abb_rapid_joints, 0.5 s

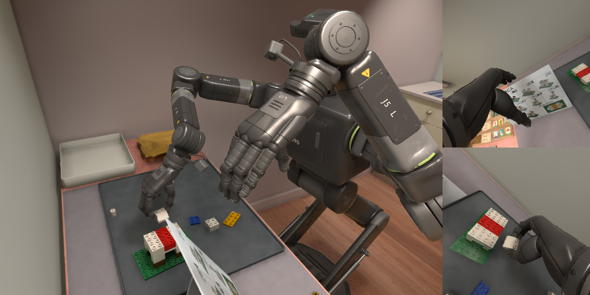R joints 110 27 -108 98 62 -65 79, 576 -70 99, 1 0 -100, 100 4 1, 26, tips 15 26 124, 24 66 126, 7 67 125, -10 42 56, -22 42 51. L joints 110 42 -51 90 71 -111 38, 524 258 397, 0 0 -100, -100 0 0, 96, tips 15 12 123, 21 -106 124, 4 -106 125, -13 -107 122, -28 -104 102. Torso joints 206. Base. Camera 782 545 656, -48 -73 -48, -84 54 2
T_ROB_R: MoveAbsJ [110.3,27.3,-107.6,98.5,61.9,-65.5,78.8], vmax, fine, tool0;
T_ROB_R: g_MoveTo 26.1;
T_ROB_R: Set_thumb [14.8,25.6,124.4];
T_ROB_R: Set_index [23.8,66.4,125.7];
T_ROB_R: Set_middle [6.7,67.0,125.2];
T_ROB_R: Set_ring [-9.7,42.0,56.3];
T_ROB_R: Set_little [-22.0,41.9,51.0];
T_ROB_L: MoveAbsJ [110.5,42.4,-51.0,89.8,71.2,-111.0,37.8], vmax, fine, tool0;
T_ROB_L: g_MoveTo 96.0;
T_ROB_L: Set_thumb [15.0,12.0,123.1];
T_ROB_L: Set_index [21.1,-105.7,124.2];
T_ROB_L: Set_middle [4.0,-106.2,125.3];
T_ROB_L: Set_ring [-12.5,-106.9,121.5];
T_ROB_L: Set_little [-28.1,-104.4,102.2];
Set_torso [205.7];
Set_base [0.0,0.0,0.0];

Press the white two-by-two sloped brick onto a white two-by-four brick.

T_ROB_R: MoveAbsJ [111.7,30.7,-105.8,97.9,72.1,-53.4,51.8], vmax, fine, tool0;
T_ROB_R: g_MoveTo 11.6;
T_ROB_R: Set_thumb [16.9,49.4,117.3];
T_ROB_R: Set_index [22.3,53.9,121.5];
T_ROB_R: Set_middle [6.1,56.1,121.3];
T_ROB_R: Set_ring [-10.7,43.0,55.3];
T_ROB_R: Set_little [-21.4,41.1,51.4];
T_ROB_L: MoveAbsJ [110.8,42.3,-50.9,89.6,71.2,-111.2,37.7], vmax, fine, tool0;
Set_torso [204.1];
Set_base [-0.1,-0.1,0.0];
